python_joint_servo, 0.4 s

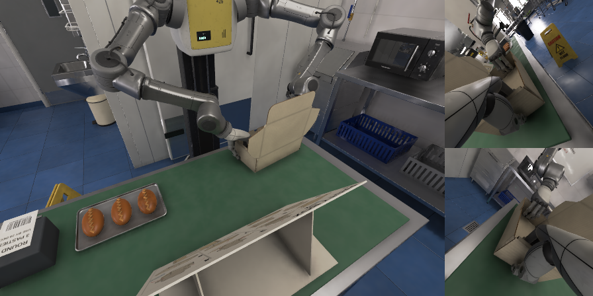R joints 52 50 -79 103 77 -31 -33, 593 -112 887, 17 5 -98, 4 100 6, 6, tips 17 39 133, 25 60 134, 7 63 133, -11 64 131. L joints 66 54 -108 105 33 -9 21, 574 128 888, 19 -3 -98, -16 99 -6, 3, tips 17 -41 132, 26 -60 134, 6 -62 135, -11 -64 130. Torso joints 863. Base. Camera 1112 -461 1420, -70 36 -62, 47 88 -2
right.servo_j([0.914, 0.875, -1.376, 1.790, 1.342, -0.533, -0.582])
right.gripper.move(0.006)
right.move_thumb(0.017, 0.039, 0.133)
right.move_index(0.025, 0.060, 0.134)
right.move_middle(0.007, 0.063, 0.133)
right.move_ring(-0.011, 0.064, 0.131)
left.servo_j([1.151, 0.943, -1.888, 1.829, 0.579, -0.152, 0.370])
left.gripper.move(0.003)
left.move_thumb(0.017, -0.041, 0.132)
left.move_index(0.026, -0.060, 0.134)
left.move_middle(0.006, -0.062, 0.135)
left.move_ring(-0.011, -0.064, 0.130)
torso.move(0.863)
base.move(0.000, 0.000, 0.000)

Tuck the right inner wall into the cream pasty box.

right.servo_j([0.916, 0.882, -1.373, 1.798, 1.344, -0.537, -0.574])
right.gripper.move(0.005)
right.move_thumb(0.014, 0.041, 0.133)
right.move_index(0.024, 0.062, 0.135)
right.move_middle(0.007, 0.063, 0.135)
right.move_ring(-0.011, 0.063, 0.131)
left.servo_j([1.146, 0.942, -1.885, 1.828, 0.578, -0.156, 0.371])
left.gripper.move(0.000)
left.move_thumb(0.011, -0.076, 0.115)
left.move_index(0.022, -0.044, 0.127)
left.move_middle(0.006, -0.052, 0.130)
left.move_ring(-0.011, -0.058, 0.128)
